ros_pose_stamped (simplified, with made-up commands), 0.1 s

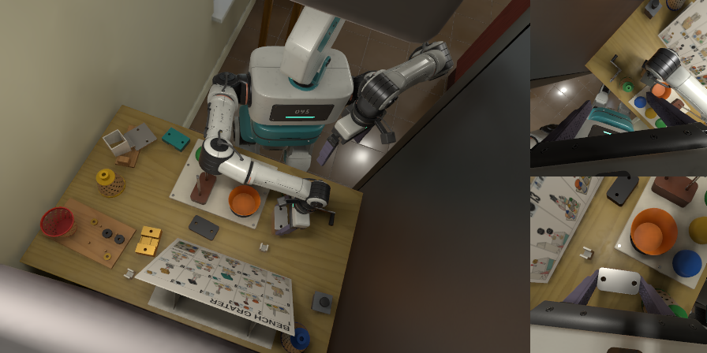R 452 -75 62, -2 -26 -97, -100 9 0, 84. L 341 60 359, 0 0 -100, 50 -87 0, 128. Base. Camera 769 -301 1171, -39 16 -91, 9 99 13
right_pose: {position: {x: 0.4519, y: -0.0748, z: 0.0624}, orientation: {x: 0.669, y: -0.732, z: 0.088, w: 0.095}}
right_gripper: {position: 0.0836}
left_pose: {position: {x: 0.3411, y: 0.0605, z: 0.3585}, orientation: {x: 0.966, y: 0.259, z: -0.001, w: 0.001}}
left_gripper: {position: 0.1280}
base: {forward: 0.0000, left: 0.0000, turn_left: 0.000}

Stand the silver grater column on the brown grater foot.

right_pose: {position: {x: 0.4430, y: -0.0905, z: 0.1000}, orientation: {x: 0.661, y: -0.740, z: 0.087, w: 0.095}}
right_gripper: {position: 0.0712}
left_pose: {position: {x: 0.3402, y: 0.0605, z: 0.3586}, orientation: {x: 0.966, y: 0.259, z: -0.001, w: 0.001}}
